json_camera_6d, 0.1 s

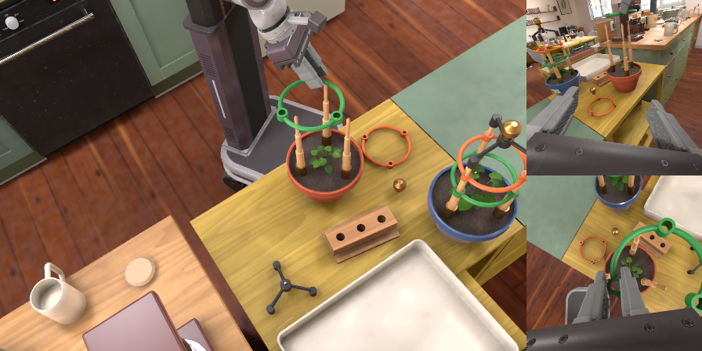R 104 -193 946, 57 54 62, -32 84 -43, 20. L 293 -470 1193, -28 92 -27, -83 -9 54, 94. Base. Camera 1876, -12 -49 -86
{"right": {"position": [0.104, -0.193, 0.946], "rotation": [0.759, -0.044, -0.650, -0.322, 0.842, -0.432], "gripper": 0.020}, "left": {"position": [0.293, -0.470, 1.193], "rotation": [-0.478, -0.376, -0.793, -0.834, -0.088, 0.545], "gripper": 0.094}, "base": [0.000, 0.000, 0.000]}

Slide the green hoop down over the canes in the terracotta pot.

{"right": {"position": [0.124, -0.204, 0.952], "rotation": [0.758, -0.052, -0.651, -0.312, 0.847, -0.430], "gripper": 0.000}, "left": {"position": [0.293, -0.470, 1.193], "rotation": [-0.480, -0.376, -0.793, -0.833, -0.088, 0.546], "gripper": 0.094}, "base": [0.000, 0.000, 0.000]}
